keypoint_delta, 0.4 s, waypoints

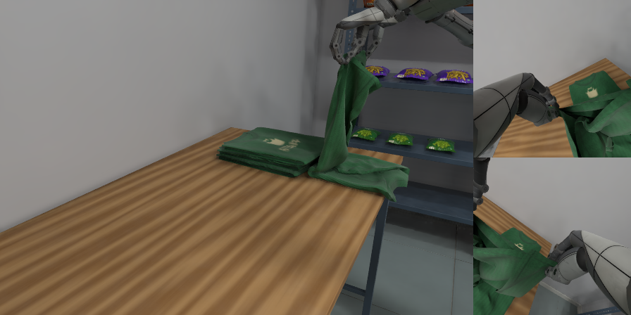R 413 119 1227, -13 99 8, -84 -15 52, 1, tips 17 44 134, 25 61 136, 7 60 136, -11 53 131. L 304 109 1052, -14 99 5, 95 15 -29, 0, tips 18 -46 133, 25 -59 135, 7 -59 135, -11 -54 132. Base. Camera 475, 0 36 93, 100 0 0

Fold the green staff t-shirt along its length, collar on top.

R486497517485499507493499502t501509497i499494498m499496499r500500500 L490495520491499501482496499t500494498i500504498m500502499r500500500 B500500500
